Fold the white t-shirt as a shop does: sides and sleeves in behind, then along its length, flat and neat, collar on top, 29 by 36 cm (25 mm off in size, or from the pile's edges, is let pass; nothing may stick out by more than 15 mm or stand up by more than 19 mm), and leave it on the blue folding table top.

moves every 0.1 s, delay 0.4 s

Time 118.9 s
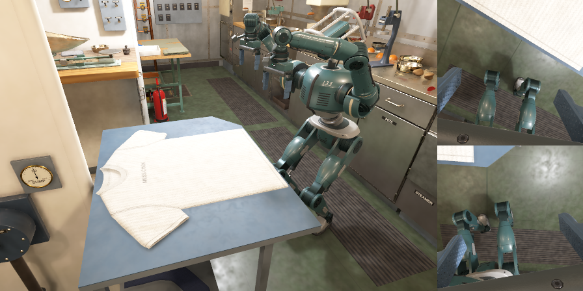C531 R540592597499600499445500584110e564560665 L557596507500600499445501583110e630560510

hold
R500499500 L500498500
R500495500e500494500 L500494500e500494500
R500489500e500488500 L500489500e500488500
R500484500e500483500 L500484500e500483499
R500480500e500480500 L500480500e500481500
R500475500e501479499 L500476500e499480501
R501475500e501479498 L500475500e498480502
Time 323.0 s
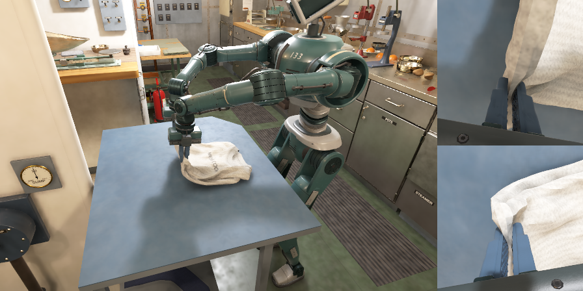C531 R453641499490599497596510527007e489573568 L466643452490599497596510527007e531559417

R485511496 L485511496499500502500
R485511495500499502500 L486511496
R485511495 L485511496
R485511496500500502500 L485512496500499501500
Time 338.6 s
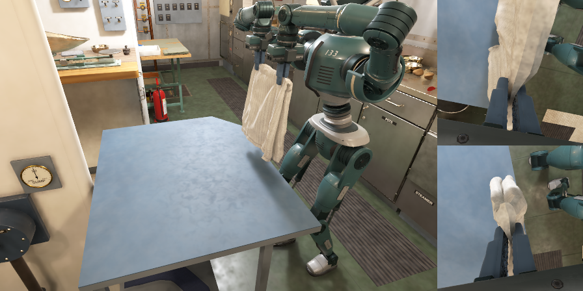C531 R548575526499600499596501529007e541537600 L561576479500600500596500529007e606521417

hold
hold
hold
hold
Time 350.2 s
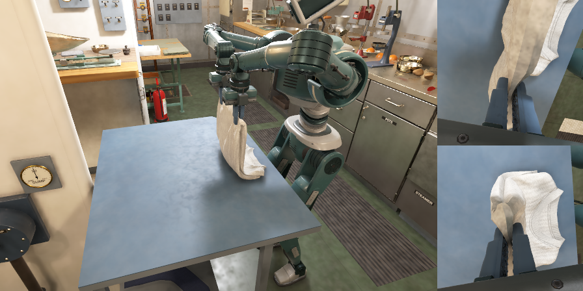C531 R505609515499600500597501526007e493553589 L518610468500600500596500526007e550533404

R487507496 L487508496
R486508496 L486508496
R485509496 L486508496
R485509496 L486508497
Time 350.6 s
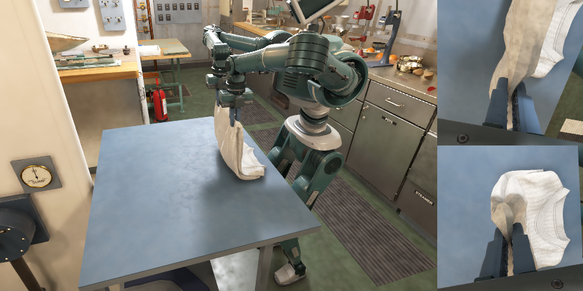C531 R500612514499600500596501526007e493555588 L514613467499600500596501527007e549535404

R486508496499499501500 L486508497500500501500
R486508496 L486508496
R486508496 L486509496
R486509496 L487509496500499500500
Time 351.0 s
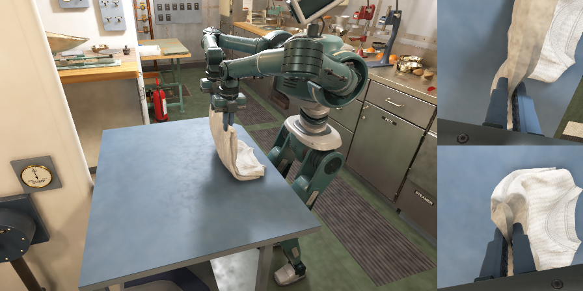C531 R494615512499600500596501527007e492557587 L507617465499600500596501527007e546538405

R486509496500499501500 L487509496500499501500
R486509497 L486508496
R486509497 L486508497
R487509496 L486509497499499501500
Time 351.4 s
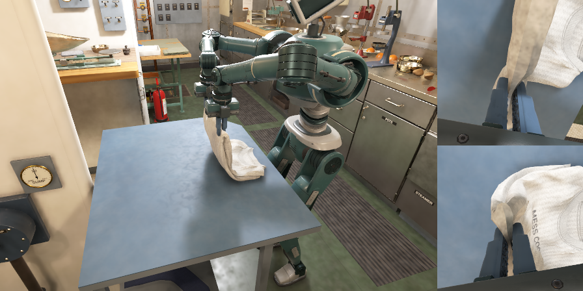C531 R488619510498600499596502527007e491559585 L501621463498600500596502527007e544541406

R487509496500500501500 L486509496
R486509496 L487509496
R486509496500500501500 L487510496
R487510496 L486510496500500501500
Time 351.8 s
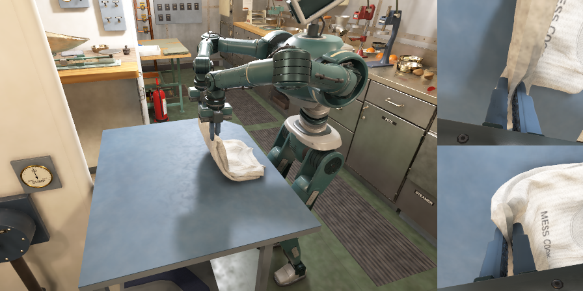C531 R481623508497600499596503528007e491562583 L495625461497600499596503528007e541543407

R487510496499500501500 L486509496
R486509497 L487509497500500501500
R486510497500500501500 L487510497
R487510496 L486510496
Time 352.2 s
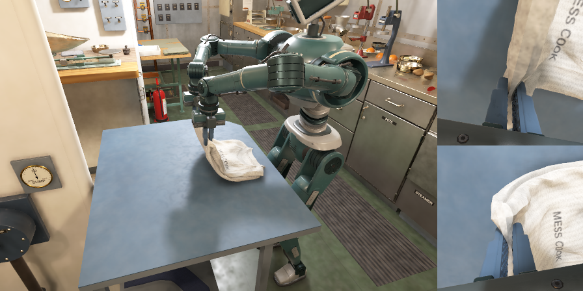C531 R475628506496600499596504528007e490564580 L489629459496600498596504528007e539547409

R487510496500500501500 L486509496500499501500
R486510496 L487510496
R486510496499499501500 L486510496500500501500
R487509496 L486510497500500501500
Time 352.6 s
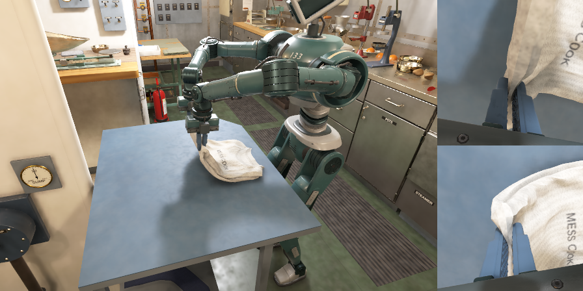C531 R469632505495600499596505527007e489566578 L483633458495600498596505527007e536550410

R487510497500500501500 L486510497
R487510497 L487510496500500501500
R486510496499500501500 L487510496
R486510496 L487509496499500501500
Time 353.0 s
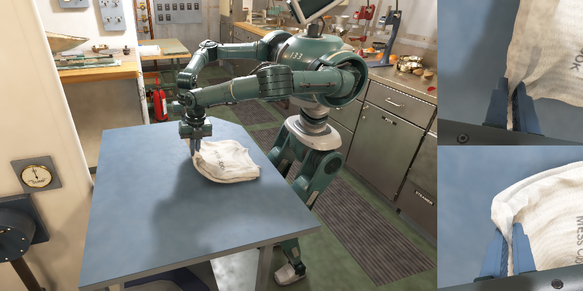C531 R463636503494600498596506528007e489569574 L477638456494600498596506528007e534554413

R487510496500500501500 L487509497
R487510496500500502500 L486510496500499502500
R486509496 L486510496
R486509497 L486509497
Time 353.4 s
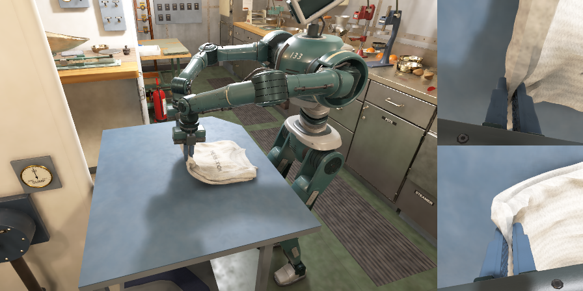C531 R457641501493600497596508528007e489572571 L471642454493600498596507527007e532558415

R486510497499500501500 L487510497500500501500
R487510496499499502500 L486510496
R487509496 L486510496499500501500
R486510496500500501500 L487510496
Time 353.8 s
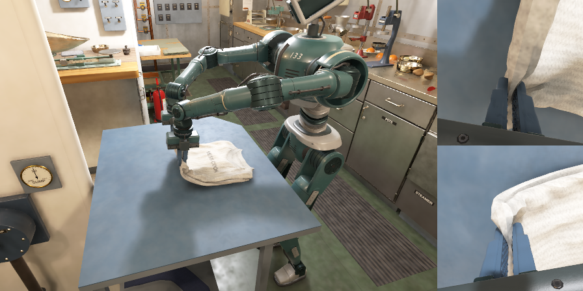C531 R451645499491600498596509527007e489575566 L465647453491600498596509528007e529563418

R486510496 L487510496500499501500
R487509496500500502500 L486509496500499502500
R487509496 L487510496
R486510497 L487510496
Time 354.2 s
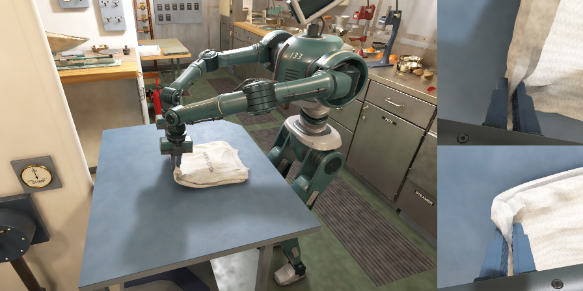C531 R445650498490599497596511528007e490578561 L459651451490599497596510527007e527568423

R486510496499500501500 L487511496500500501500
R487510496499500502500 L487511497500500502500
R487510496 L487510496
R487509496500499502500 L487509496499500501500
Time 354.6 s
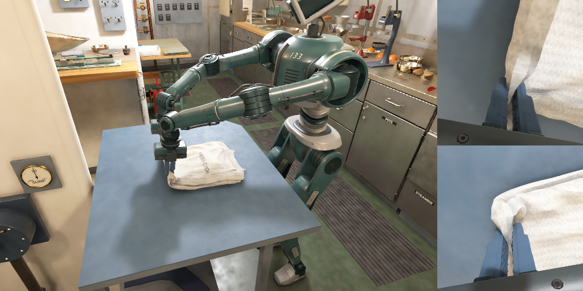C531 R439654496489599497595512527007e491581554 L453656449489599497595512528007e525573428

R489509497 L489509497499500502500
R492506498 L492507498
R495504498499500501500 L495504498
R497503500 L497502499
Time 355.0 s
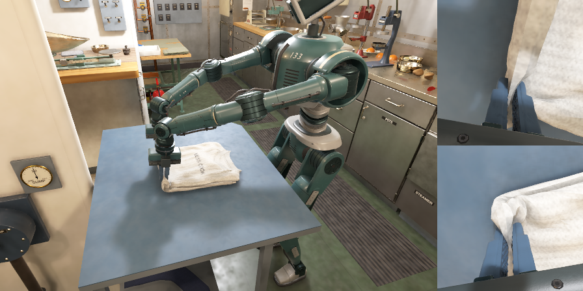C531 R433659494487599496595514528007e494584546 L447660447487599496595513527007e523580436

R499502500500500501500
hold
hold
hold
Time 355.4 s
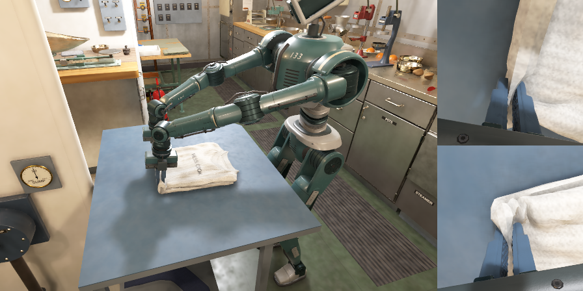C531 R431660493486599495595515528007e496586541 L445662447486599496595515527007e523583440

hold
hold
R499501500
hold
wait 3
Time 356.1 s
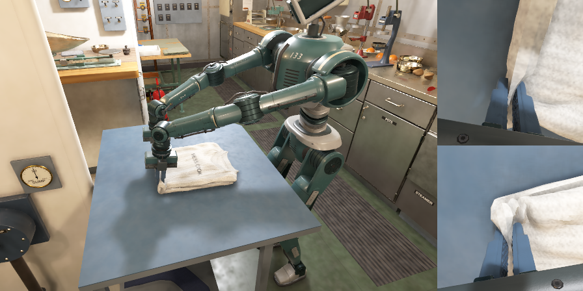C531 R431660493485599496595515528007e495586541 L445662447486599496595515527007e523583440

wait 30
R499501500500500501510 L500501500500499501507
R500500501500500502515 L500500500499499502515
R501499501499500504500 L501499501498500504500
R502498501499500505510 L502498501498500505508
R503498501498500506500 L503497501499500506500
R504499501498500506510 L504498501499500506509
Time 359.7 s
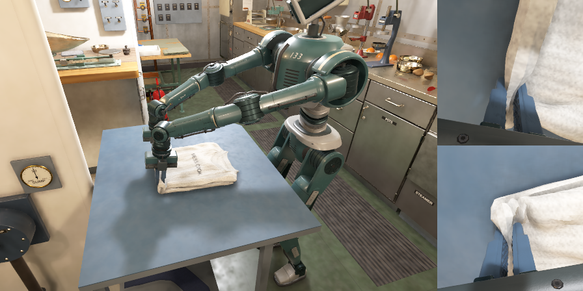C531 R431660493485599496595516527015e495586543 L445662447485599496595516528019e523582438

R505499502498500505500 L504498501498500505500
R505499502499500505500 L504499502499500505500
R503499501499500504500 L504499501499500505500e501490492
R502500500499500503500 L503500500499500504500e501491495
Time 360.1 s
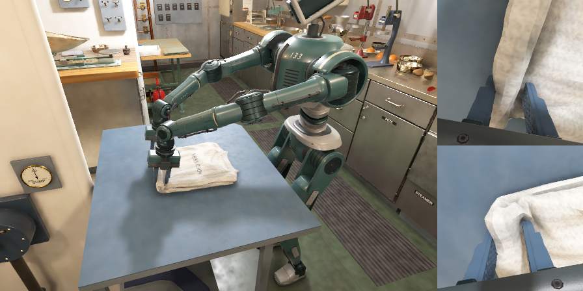C531 R432660494477597494593524527034e492584552 L446661447477597493593524527035e525577430

R501501500499500502500 L501501501
R501502500
L500501500
L500501500
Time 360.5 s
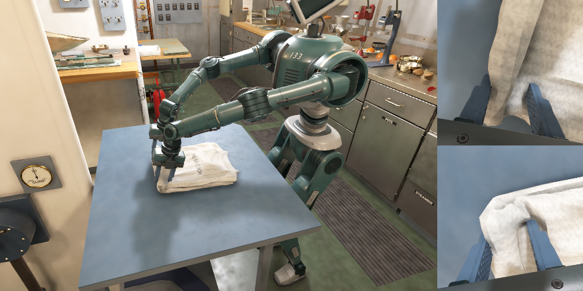C531 R434659495470595492591531526040e491583558 L448661447470595491591532527040e526573427

hold
hold
hold
R500501500 L500501500
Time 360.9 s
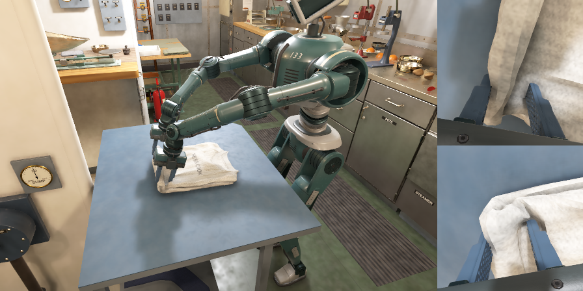C531 R434660495469595491591532526040e491583558 L448662447469595491591532527040e526573427

hold
R499502500 L499502500
L499502500
R500502499 L499502500
L499502500
L500502500
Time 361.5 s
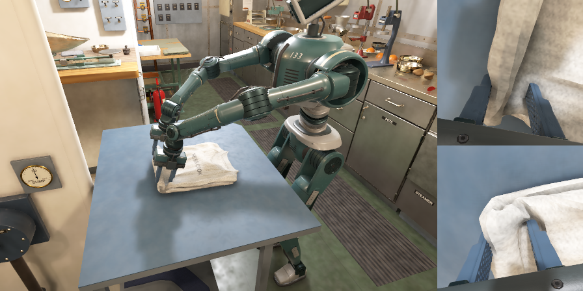C531 R434660495469595491591532526040e491583558 L448662447469595491591532526040e525573427

R499501500 L500502500
R499502500
hold
L499501500
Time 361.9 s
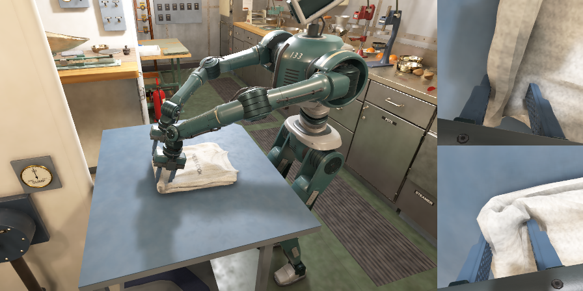C531 R434661494469595491591532526040e491583558 L448663448469595491591532527040e525574427

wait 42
R501501500500500500496 L500502500500500500496
R501502501500500500492 L501502500500500500493
R501502501 L502502501500500500493
R502501501500500500497 L502502500500500500496
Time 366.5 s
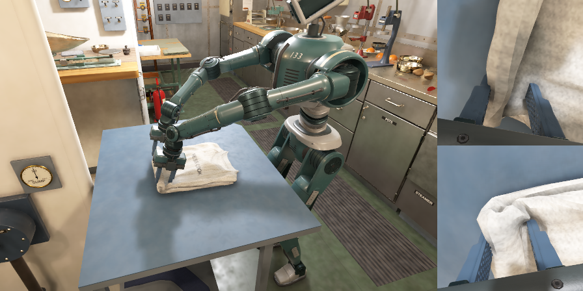C531 R434661494469595491591532526040e491584557 L447663447469595491591532526040e525574428

R502501501 L502502500
R502502500500500500496 L501502500500500500495
R502502500 L502502500
R502501501500500500495 L502502501500500500496
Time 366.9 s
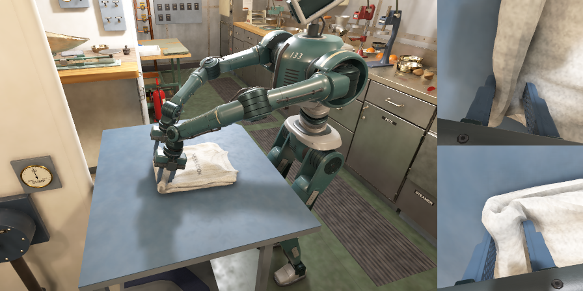C531 R435661495469595491591532526029e491584558 L448663448469595491591532526029e526574427

R502501501 L502502501
R501502501500500500496 L502502500500500500496
R502502500 L503502500
R502502500500500500496 L503503500500499500496
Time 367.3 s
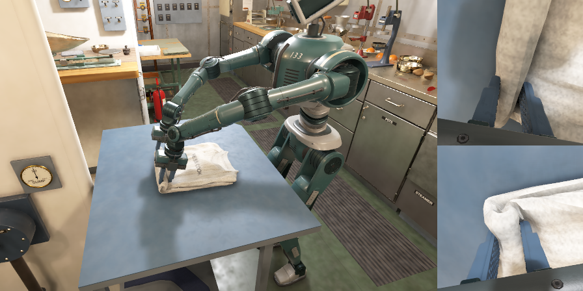C531 R436662495469595491591532526020e491584559 L449663448469595491591532526020e526574427

R502502501 L503503500
R502502501500500500493 L503503500500500499493
R502502501500500500493 L502503500500500499493
R503503501 L503503501
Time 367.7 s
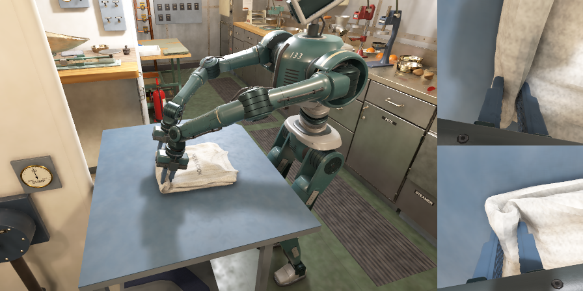C531 R436662495469595491591533526014e491584560 L450664448468594491591533527013e526573426

hold
hold
hold
hold
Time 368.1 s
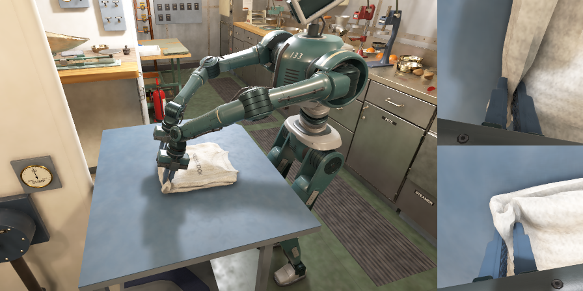C531 R437662495468594491591533526009e491583561 L451664448469594491591533527008e526573426

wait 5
R500502500501500498500 L500503500
R499502499
R498502499501501498500 L499503499501501498500
R498502499501501497500 L498502499501501497500
R497502499501500496500 L498502499501500496500
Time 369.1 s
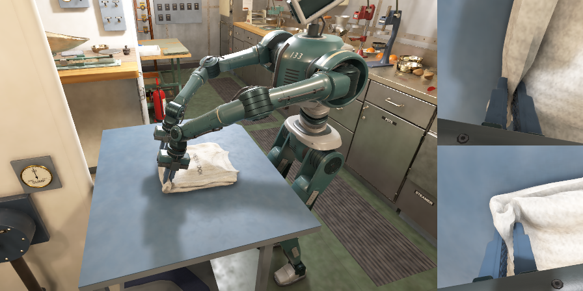C531 R437662496469595491591533527009e491583560 L451664448469594491591533527008e526573426

R496502499501500496500 L497502499501500496500
R496502498501500497500 L496501499501500497500
R496502498501500497500 L495501498501500497500
R496501499500500497500 L496501498501500497500
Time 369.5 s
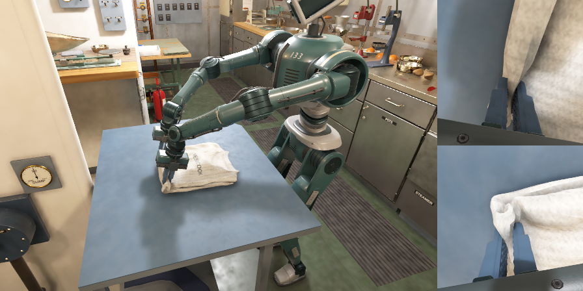C531 R436662495472596493592529526009e491584558 L450664448472596492592529527008e526574427

R496501499500500497500 L496501499501500497500
R495501499501500497500 L495501498500500497500
R494501498501500497500 L495501498500500498500
R495501498 L496501498501500498500
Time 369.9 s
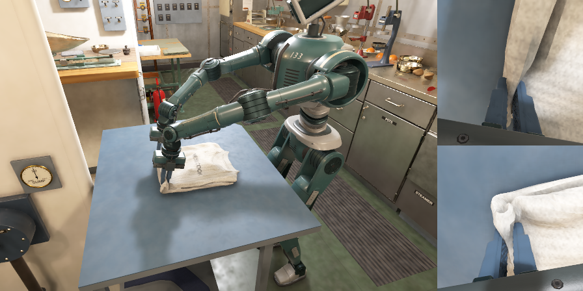C531 R435662495476597493593525527009e492585554 L448663448476597494593525527008e525576429

R495500498501500498500 L496501499501500498500
R495500499501500497500 L495501499500500498500
R495501498 L495501498500500498500
R496501499500500499500 L496501499501500498500
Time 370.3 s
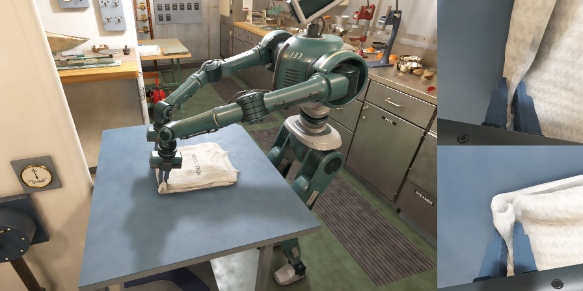C531 R433661494480598494594521527008e493585549 L446663447480598495594521527008e524579433

R497500499500500498500 L497500499501500498500
R497501499 L498501499
L498501499
R499500500501500500500
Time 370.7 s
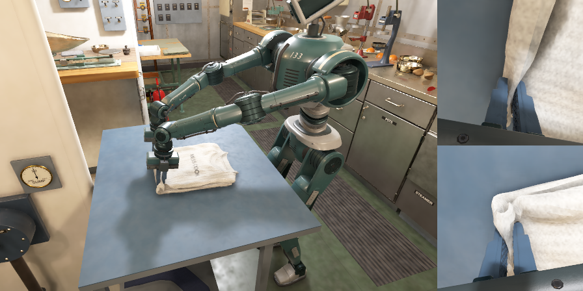C531 R431661493483598495595518527008e495586543 L445663447483598495595518527008e523582438

hold
hold
hold
R499500500499500500506 L499499499499500500506
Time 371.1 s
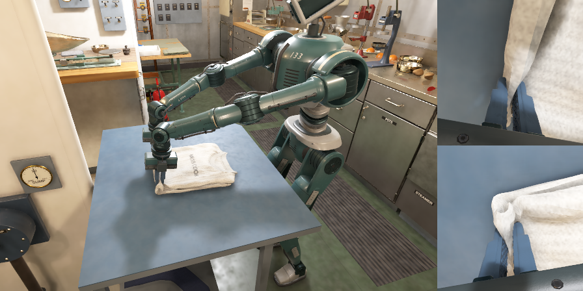C531 R430661493485599496595516527008e496587539 L444663446484599496595517527008e523583441

R498499499499500501514 L498498499499500500514
R496499499 L496499499
R496500499 L496500499
R498500499
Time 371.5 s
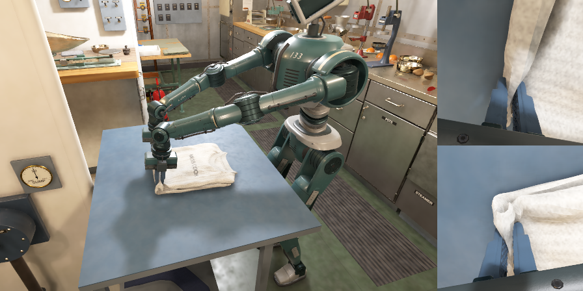C531 R430661493484599495595516527015e496587539 L444663446484599495595517527008e523583441

R498500500 L499501499
R497500499500500502500 L497501500500500501500
R496500498499500503500 L495500500499500503500
R494499499499500504500 L494499499499500504500
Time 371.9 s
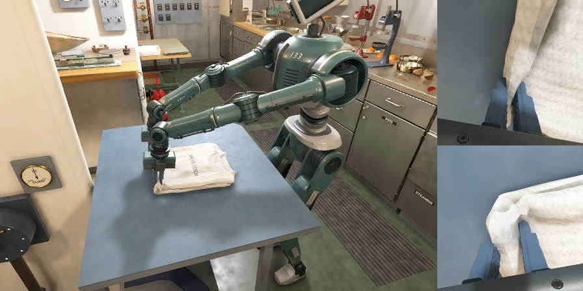C531 R429661493484599495595517527022e497587536 L442662446484599495595517527015e523584444

R493499498499500505500 L493498497499500505500
R492499498498500505500 L492499498499500505500
R492500498498500505500 L492500498498500505500
R493501498499500505500 L493501498498500505500
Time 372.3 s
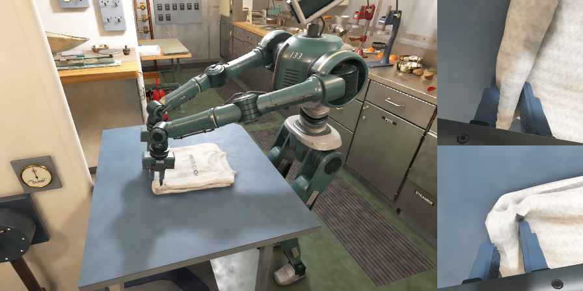C531 R427661492480598494594521527022e497587537 L440662446480598494594521527022e523584444

R493501498499500505500 L493500497499500505500
R493500498499500505500 L493500497499500505500
R493500499499500504500 L493500499499500504500
R494500499499500504500 L493500499499500504500
